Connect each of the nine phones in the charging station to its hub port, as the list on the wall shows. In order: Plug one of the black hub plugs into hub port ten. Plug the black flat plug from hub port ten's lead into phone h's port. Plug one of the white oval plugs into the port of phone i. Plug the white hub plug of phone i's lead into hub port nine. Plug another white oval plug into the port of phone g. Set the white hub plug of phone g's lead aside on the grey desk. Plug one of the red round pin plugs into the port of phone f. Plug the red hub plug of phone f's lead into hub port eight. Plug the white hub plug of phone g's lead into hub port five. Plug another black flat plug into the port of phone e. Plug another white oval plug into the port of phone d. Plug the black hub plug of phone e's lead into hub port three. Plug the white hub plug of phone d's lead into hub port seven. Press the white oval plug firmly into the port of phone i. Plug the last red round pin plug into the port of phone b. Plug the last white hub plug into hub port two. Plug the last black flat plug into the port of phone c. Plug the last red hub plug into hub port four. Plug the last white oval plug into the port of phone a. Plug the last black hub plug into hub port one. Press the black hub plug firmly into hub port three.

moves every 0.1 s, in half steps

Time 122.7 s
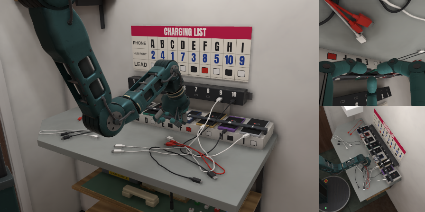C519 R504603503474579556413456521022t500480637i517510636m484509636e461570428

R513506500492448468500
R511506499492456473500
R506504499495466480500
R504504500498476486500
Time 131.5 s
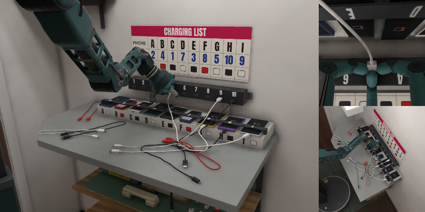C519 R512590554545559567446459573007t500484637i516509636m500500631e459551465

Rm502499498
Rt500505497i492497495m499501501
Ri492496495
Rt500506496i490495494m500500501
Rt500505497i492496495m500500501
Ri492496495
Ri492497495m499501500
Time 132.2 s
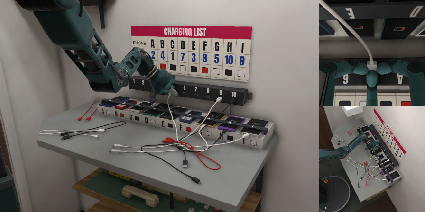C519 R512589554545559567445459573007t500484637i516509636m500500632e459551465

Rt500507495i489495492m502499497
Rt500511493i485492489m506496494
R503500503t500512492i483491487m508496493
R504500505t500514490i481490484m507496493
R505498506t500515489i479489483m506497495
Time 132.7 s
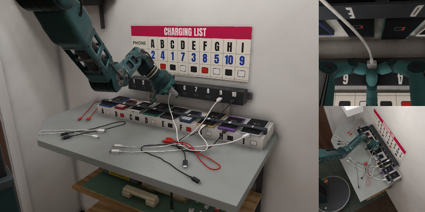C519 R513589554545559567445459573011t500484637i516509636m506496625e459551465

R505500506i479489483m503498498
R506500508i479489483m501499500
R506500508i479489483m500500501
R506500508
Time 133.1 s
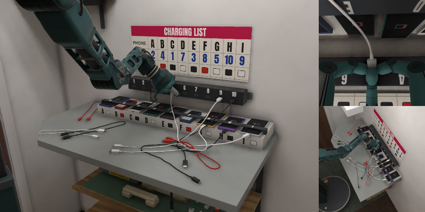C519 R513589555545559567445459573013t500484637i516509636m509495623e459550467

R505500506
R503498507
hold
R503500505i480489483m498501502
